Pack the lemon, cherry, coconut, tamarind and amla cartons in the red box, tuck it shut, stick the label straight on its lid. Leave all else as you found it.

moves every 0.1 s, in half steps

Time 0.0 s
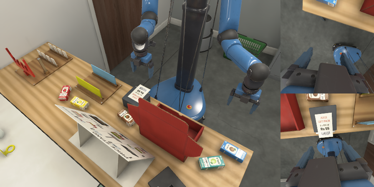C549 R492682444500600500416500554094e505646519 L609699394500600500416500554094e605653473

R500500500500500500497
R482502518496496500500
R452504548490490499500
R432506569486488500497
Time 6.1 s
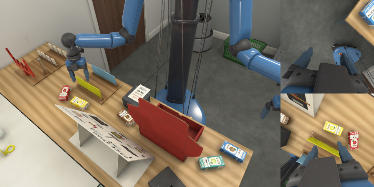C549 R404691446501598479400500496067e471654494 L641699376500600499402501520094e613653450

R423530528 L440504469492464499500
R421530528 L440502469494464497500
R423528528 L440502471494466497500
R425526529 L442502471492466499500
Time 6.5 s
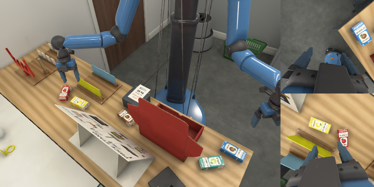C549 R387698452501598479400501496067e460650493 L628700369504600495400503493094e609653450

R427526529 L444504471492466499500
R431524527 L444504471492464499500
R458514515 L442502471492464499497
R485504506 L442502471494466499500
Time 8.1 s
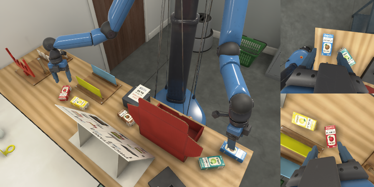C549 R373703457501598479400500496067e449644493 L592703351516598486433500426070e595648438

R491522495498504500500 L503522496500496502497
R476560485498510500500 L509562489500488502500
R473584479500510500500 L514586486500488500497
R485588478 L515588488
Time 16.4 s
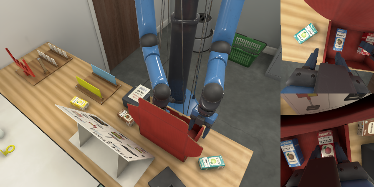C549 R507720382487598484421500562048e503650469 L552700362487598484421500562057e588651446

hold
hold
hold
hold
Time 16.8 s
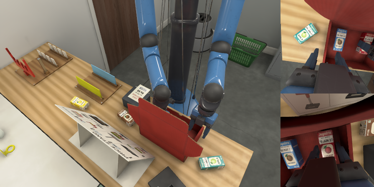C549 R507721382487598484421500562057e503650469 L553700362487598484421500562057e588651446

hold
hold
hold
hold
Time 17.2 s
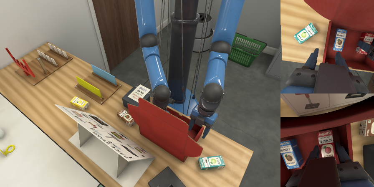C549 R507721382487598484421500562057e503650469 L552700362487598484421500562057e588651446

R500452502
R495408505500502500511
R478406517500510500500
R458424533500520502500
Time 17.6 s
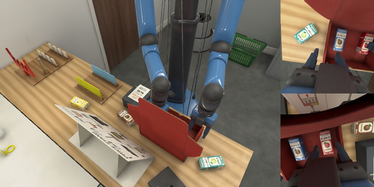C549 R505707383487598484423500564061e502651472 L553700362487598484421500562057e588651446

R439438548500528502500
R426444557500534500500
R419450560500536500500
R415454561500536500500
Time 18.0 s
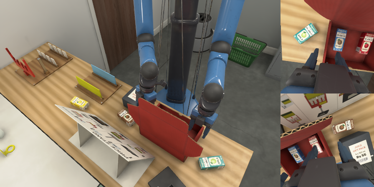C549 R490694395483598487440501580068e498655480 L552700362487598484421500562057e588651446

R410464557502534500500
R406476552502532502500
R409486545500534502500
R414496541500536500500
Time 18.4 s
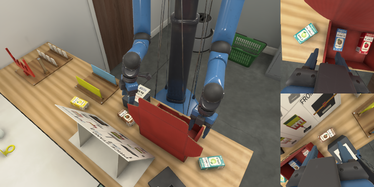C549 R471688406481598492462501593068e493656486 L553700362487598484421500562057e588651446

R414502535500538500500
R411508533502538502500
R405514532502538502500
R401518530500536500500
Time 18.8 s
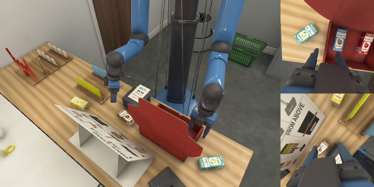C549 R451690414480598498490500600068e489656487 L553700362487598484421500562057e588651446

R399522533500536500500
R397524533500536502500
R397522531500536502500
R399522531500536502500
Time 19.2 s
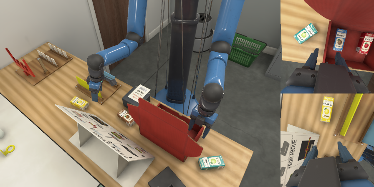C549 R428695421480598504518500598068e482655485 L553700362487598484421500562057e588651446

R399522531500536502500
R399524531500534500500
R399522531500534500500
R405520528500534502500
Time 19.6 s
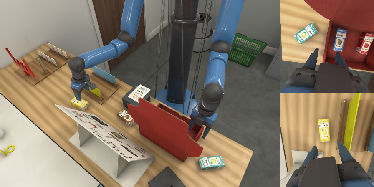C549 R406701428482598509543500590068e471651481 L553700362487598484421500562057e588651446

R442512517500522502500
R481504506
hold
hold
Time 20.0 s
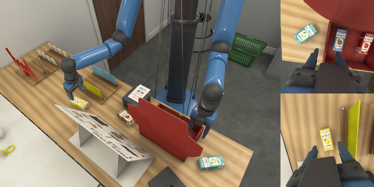C549 R398703430483598511552500585068e466649479 L552700362487598484421500562057e588651446

hold
hold
R494540499500496500497
R488580499500492500500
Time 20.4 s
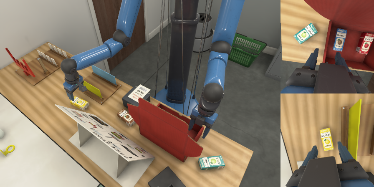C549 R398706430482598511551500586068e466649479 L553700362487598484421500562057e588651446

R486588504500494500500
R486574504
R492544503
R500514502498500500497
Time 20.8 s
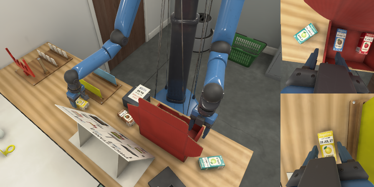C549 R396722431482598511549499587065e464647478 L552700362487598484421500562057e588651446

hold
R500498502500500500497
R500498500
R500500500500500500497
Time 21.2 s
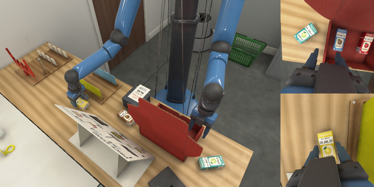C549 R396721431482598510549500587059e464647478 L553700362487598484421500562057e588651446

R500500500
R500500500500500500497
hold
R500498500500500500497
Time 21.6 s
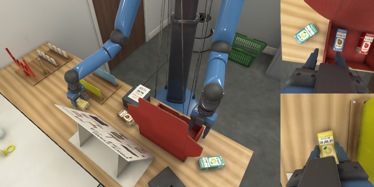C549 R396722431482598510549500587053e464647478 L552700362487598484421500562057e588651446

hold
R500498500500500500497
hold
R500500500500500500497
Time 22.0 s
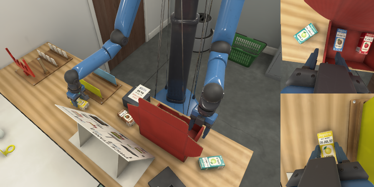C549 R396721431482598510549500587048e464647478 L552700362487598484421500562057e588651446

hold
hold
R506454499 L503500494500516500511
R518416496498498502500 L508502487500532500500
R549424486495490507500 L512502482500536500500
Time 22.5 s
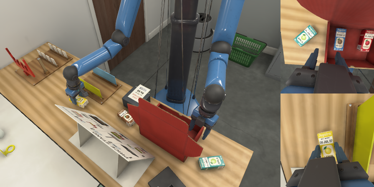C549 R397713430481598510548501588048e466649479 L553700361486598485429500571057e588650445

R582452476491480509500 L512504484500536500500
R599470472489472509500 L512502484500536500500
R603476471489470509500 L512502484500536500500
R603480471491468507500 L508504485500536500500
